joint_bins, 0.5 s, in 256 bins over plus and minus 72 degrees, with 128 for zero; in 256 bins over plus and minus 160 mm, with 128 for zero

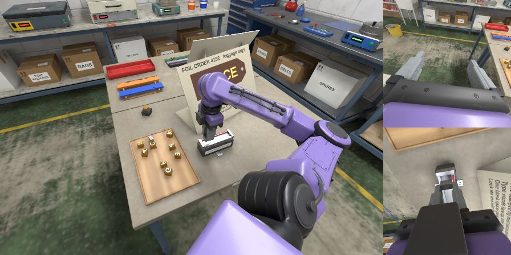R joints 132 110 58 127 -47 -133 5, 340 -442 968, 0 0 -100, 90 -44 0, 24. L joints 148 113 77 141 -68 -76 -149, 422 333 1236, 89 -29 -34, -35 -93 -12, 94. Torso joints 740. Base. Head -50 46. Camera 102 -62 1458, 45 -54 -71, -77 -64 0

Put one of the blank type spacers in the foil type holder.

129 129 124 128 122 132 125 0 128 128 128 128 128 128 128 255 128 128 128 128 128 128
